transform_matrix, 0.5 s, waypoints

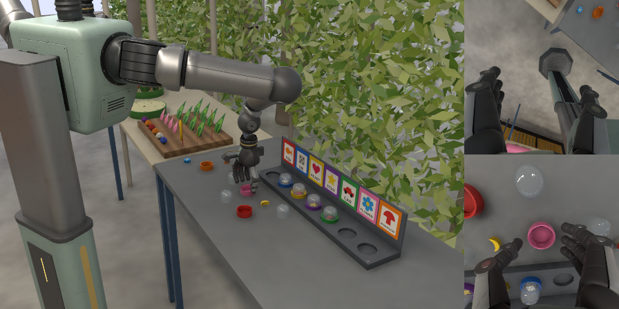R 456 -282 41, 1 3 -100, 50 87 3, 64, tips 0 -42 145, 23 40 147, 0 40 146, -23 40 146. L 299 262 460, -1 -1 -100, 1 -100 1, 126, tips 0 76 145, 23 -74 147, 0 -74 147, -23 -74 147. Base. Camera -659 -998 780, 74 52 -43, 57 -82 -2
right matrix: -0.866 0.499 0.010 0.456 0.499 0.866 0.034 -0.282 0.008 0.035 -0.999 0.041; gripper: 0.064; thumb: 0.000 -0.042 0.145; index: 0.023 0.040 0.147; middle: 0.000 0.040 0.146; ring: -0.023 0.040 0.146
left matrix: 1.000 0.009 -0.007 0.299 0.009 -1.000 -0.010 0.262 -0.007 0.010 -1.000 0.460; gripper: 0.126; thumb: 0.000 0.076 0.145; index: 0.023 -0.074 0.147; middle: 0.000 -0.074 0.147; ring: -0.023 -0.074 0.147
base: 0.000 0.000 0.000

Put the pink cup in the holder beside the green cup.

right matrix: -0.866 0.500 0.011 0.456 0.500 0.865 0.035 -0.282 0.008 0.036 -0.999 0.026; gripper: 0.032; thumb: 0.000 -0.029 0.145; index: 0.023 0.028 0.147; middle: 0.000 0.028 0.146; ring: -0.023 0.028 0.147
left matrix: 1.000 0.009 -0.007 0.300 0.009 -1.000 -0.009 0.262 -0.007 0.009 -1.000 0.460
